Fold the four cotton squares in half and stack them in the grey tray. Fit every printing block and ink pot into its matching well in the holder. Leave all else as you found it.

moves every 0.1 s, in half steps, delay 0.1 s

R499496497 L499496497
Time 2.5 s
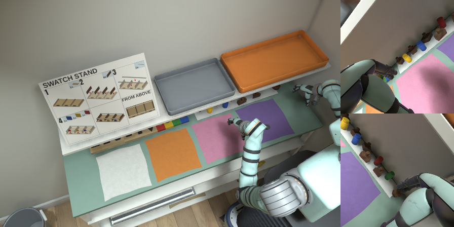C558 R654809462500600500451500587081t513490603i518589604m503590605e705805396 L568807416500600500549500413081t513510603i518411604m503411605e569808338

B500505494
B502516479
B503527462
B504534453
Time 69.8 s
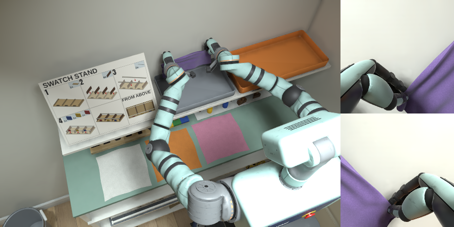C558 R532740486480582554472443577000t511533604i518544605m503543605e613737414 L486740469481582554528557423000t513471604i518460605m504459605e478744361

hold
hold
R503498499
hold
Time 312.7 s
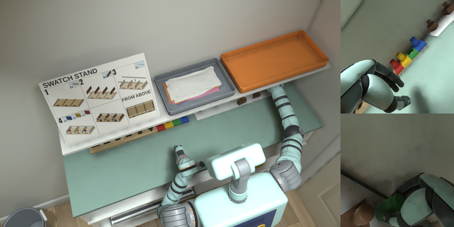C558 R622850514499599515497485599026t512519604i518557605m503558605e637816413 L498836399491597523533524409018t513476604i518446605m503445605e480857333

R500482496
R500472496
R501466492
R503466486
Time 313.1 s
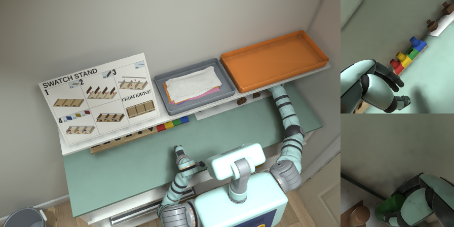C558 R622847514499599515497485599026t512519604i518557605m503558605e638815413 L498836399491597523533524409018t513476604i518446605m503445605e480857333

R509472478
R511476468
R512484458t501512497
R515490450t501514497i500491498m501497499
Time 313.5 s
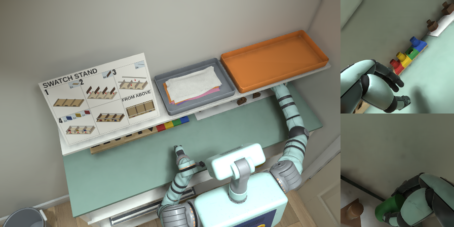C558 R624842510499599515497485599026t512519604i518557605m503558605e643815410 L498836399491597523533524409018t513476604i518446605m503445605e480857333

R513494445t501516496i500490497m501496499
R510496446i499489497
R497496447500498500500i499489497
R477496448499494502500
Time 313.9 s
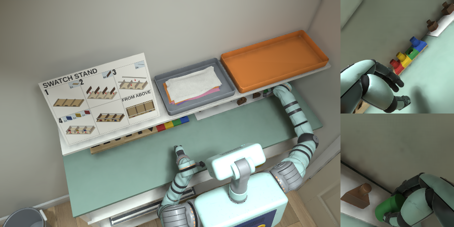C558 R627841499500599515497485599026t512519604i518557605m504558605e653816401 L498836399491597523533524409018t513476604i518446605m503445605e480857333

R463496451497492501500
R454498454498490499500
R444498457500490500500
R434498459499490502500
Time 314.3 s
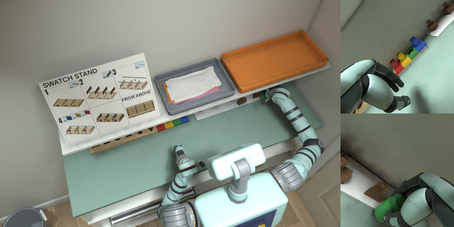C558 R620841488499599515492485598026t512519604i518557605m504558605e657818395 L498836399491597523533524409018t513476604i518446605m503445605e480857333

R425498462498490499500
R414496467500488500500
R411498470499488502500
R411496470499490502500
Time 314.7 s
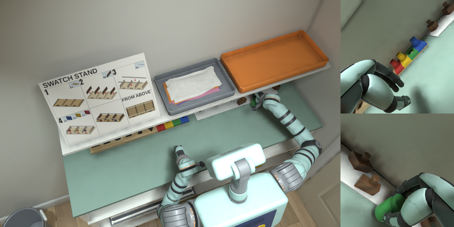C558 R604841480498599515484485598026t512519604i518557605m504558605e655821396 L498836399491597523533524409018t513476604i518446605m503445605e480857333

R410496467500490500500
R412498468500488500500
R412498468500488500500
R412496468499490502500
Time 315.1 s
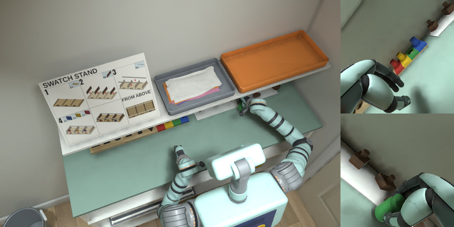C558 R584842474497599515476485596026t512519604i518557605m504558605e647824401 L498836399491597523533524409018t513476604i518446605m503445605e480857333

R412496468499490502500
R411498470500490500500
R411498470500490500500t503516496
R412496468500488500500
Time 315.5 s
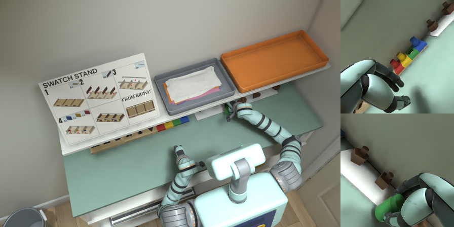C558 R564842467495599514469485594026t512519604i518557605m504558605e635828406 L498836399491597523533524409018t513476604i518446605m503445605e480857333

R412496468500488500500
R412498468499490502500
R412498468499490502500
R412496468500490500500
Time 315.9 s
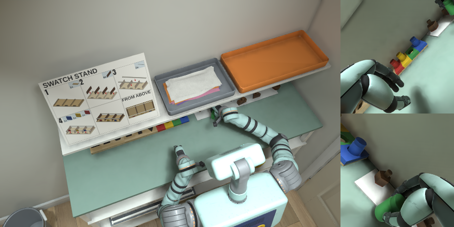C558 R544842461494599513461485591026t513519604i518557605m504557605e621831410 L498836399491597523533524409018t513476604i518446605m503445605e480857333

R412498468500490500500
R414498468502488501500
R417498472501488503500
R420498479499490502500
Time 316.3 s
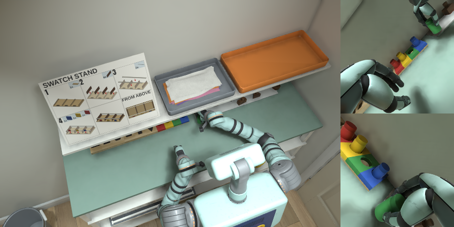C558 R524842454494599513454485588026t513519604i518557605m504557605e605831411 L498836399491597523533524409018t513476604i518446605m503445605e480857333

R425498488500490500500
R431498496502492501500
R435498501501492503500
R438498504499490502500
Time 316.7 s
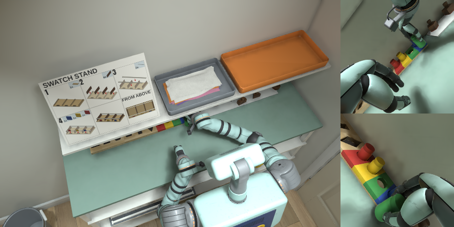C558 R507843451493599513448485584026t513519604i518557605m504557605e591828412 L497836399491597523533524409018t513476604i518446605m503445605e480857333

R448498512499492502500
R465498525502496501500
R477500532502496501500
R484500537
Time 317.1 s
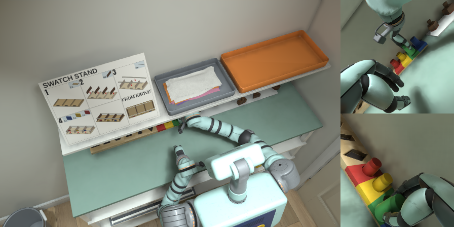C558 R495843454492599512443486581026t513519604i518557605m504557605e582823413 L497836399491597523533524409018t513476604i518446605m503445605e480857333

R488500536
R493504529
R496502522
R499500514
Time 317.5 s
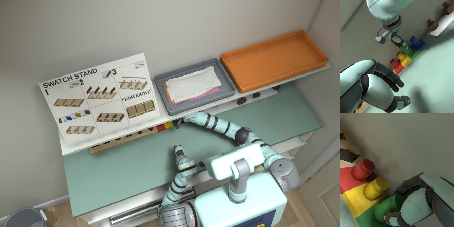C558 R492845462492599512442486580026t513519604i518557605m504557605e578819414 L497836399491597523533524409018t513476604i518446605m503445605e480857333

R500498506t501511498i500492498m500498500
hold
hold
Rm500498499
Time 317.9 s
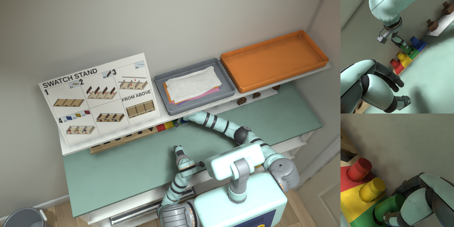C558 R491845464491599512442485580026t513519604i519557605m504558605e577818414 L497836399491597523533524409018t513476604i518446605m503445605e480857333

hold
R504498500
hold
hold
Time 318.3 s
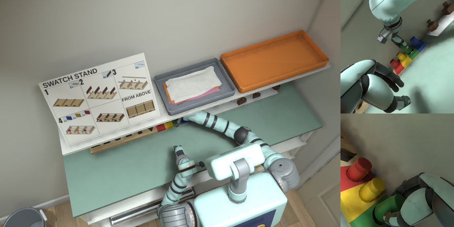C558 R491845464491599512443485580026t513519604i519557605m503558605e577818414 L497836399491597523533524409018t513476604i518446605m503445605e480857333

hold
R503496499
R503498499498500499500
R503500499499500497500
R503500499499500497500
R503502499
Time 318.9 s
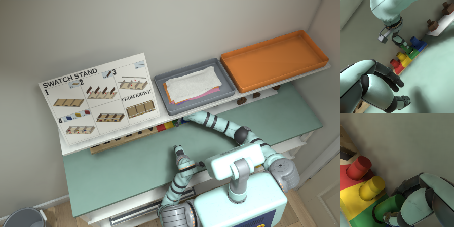C558 R492846464492599512442486581026t513519604i519557605m503558605e577818414 L497836399491597523533524409018t513476604i518446605m503445605e480857333

R501504498
R501506498
R501506498
R501508498
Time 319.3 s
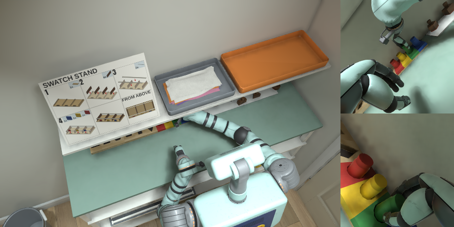C558 R492848465493599511442487581026t513519604i519557605m503558605e577818414 L497836399491597523533524409018t513476604i518446605m503445605e480857333

R501508498
R503504497
R503502497
hold
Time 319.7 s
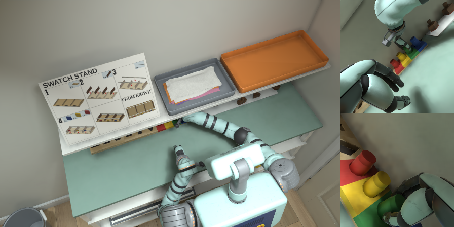C558 R492850465493599511442487581026t513519604i519557605m503558605e577819413 L497836399491597523533524409018t513476604i518446605m503445605e480857333

hold
R501498498t501509499i499494499
Rt500503500i500498500m500499500
Rt500499500i500501500m500501500
Rt500499500i500501500m500502500
Rt500498500i500502500m500502500
Rt500498500i500502500m500503500
Rt500495500i500506500m500506500
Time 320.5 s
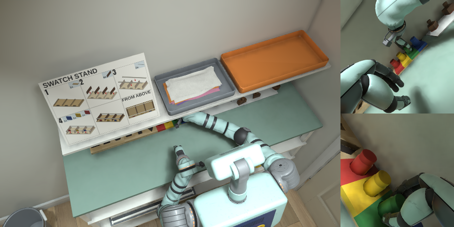C558 R492850465493599511442487581030t512517605i519559606m503560605e577819413 L497836399491597523533524409018t513476604i518446605m503445605e480857333

hold
Rt501498500i499504500
hold
hold
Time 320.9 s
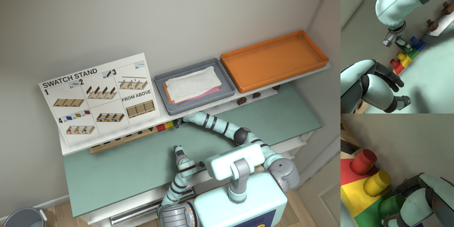C558 R492850465493599511442487581039t513513605i518565606m503565605e577819413 L497836399491597523533524409018t513476604i518446605m503445605e480857333

hold
R501492498e498490506
R501486498
R503478497
R503470497
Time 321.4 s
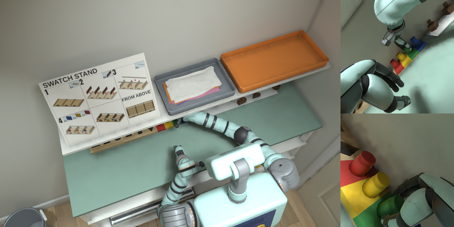C558 R492849465493599511442487581039t513513605i518565606m503565605e577818414 L497836399491597523533524409018t513476604i518446605m503445605e480857333

R501468496
R504468495
R511470494
R520476493501504503500 L502496501e508502501
